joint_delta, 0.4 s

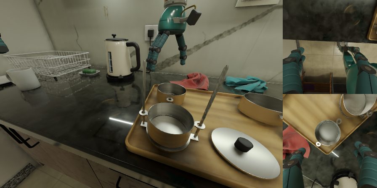R joints 104 15 -81 46 99 -89 -83, 548 42 995, 0 -2 -100, -71 71 -1, 126, tips 0 -73 146, 12 72 147, -12 72 147. L joints 11 116 9 131 -63 82 -46, 275 343 1065, 0 0 -100, 0 -100 0, 126, tips 0 75 145, 12 -74 147, -12 -74 147. Torso joints 487. Base. Head 18 30. Camera 194 28 1068, 82 26 -50, 30 -95 0

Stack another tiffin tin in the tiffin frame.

R460565520622466514513500t500499499i500501500m500501500 L503499499501499502501500 B500500500
